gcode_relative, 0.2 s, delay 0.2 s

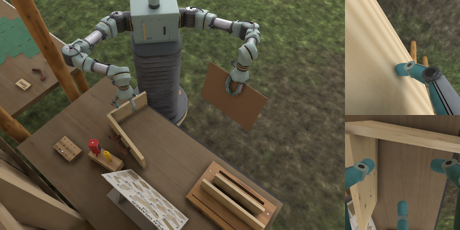R 487 -211 964, 7 -4 -100, -18 98 -5, 89, tips 0 -53 147, 45 26 147, -45 26 147. L 552 373 1093, 16 -9 -98, -58 80 -16, 16, tips 0 -5 140, 12 -18 150, -12 -18 149. Base. Camera 1294 -75 2141, -51 8 -86, 13 99 2

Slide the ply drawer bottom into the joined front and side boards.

T1 G91 G1 X-14.0 Y7.7 Z-5.1 A0.5 B0.4 C-11.5 S89.7
T2 G91 G1 X8.3 Y-15.8 Z-6.9 A0.6 B-4.1 C-11.1 S15.8
